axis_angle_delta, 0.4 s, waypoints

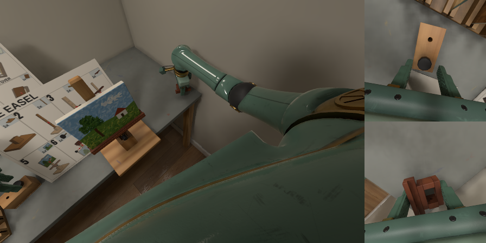R 566 -291 851, 12 -3 -99, 96 -24 13, 56. L 454 448 879, 0 -1 -100, 89 46 -1, 49. Base. Head -30 60. Camera 104 -33 1419, 43 -25 -87, -50 -87 0

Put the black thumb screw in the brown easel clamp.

right position: 0.0 0.0 1.4; rotation: 0.12 0.99 0.02 0.2; gripper: 4.6
left position: -0.1 0.0 -1.5; rotation: 0.92 -0.39 -0.03 0.5
base: 0.0 0.0 0.0
